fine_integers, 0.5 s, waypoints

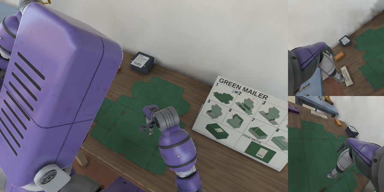R 476 -76 98, 0 0 -100, 71 71 0, 56, tips 15 -4 125, 15 91 125, 6 44 75, -10 40 66. L 510 302 323, 0 0 -100, -100 5 0, 56, tips 15 4 125, 15 -90 125, 6 -43 74, -10 -40 66. Base. Camera 88 -220 788, 58 26 -77, 48 -88 6
47637,-7597,9800,-12001,-29000,-46,5648,1534,-440,12478,1516,9053,12466,613,4362,7468,-999,3991,6606,50989,30243,32306,-21622,22790,-10,5633,1533,440,12478,1516,-9047,12468,625,-4339,7450,-995,-3997,6602,0,0,0

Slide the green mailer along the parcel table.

47587,-7604,7561,-12000,-28998,-42,3089,1550,1580,10708,1620,7707,10785,608,4370,7423,-1002,3991,6595,53180,26096,25107,-17310,26298,400,3072,1550,-1580,10708,1620,-7700,10787,617,-4361,7414,-997,-3997,6592,-13,13,0
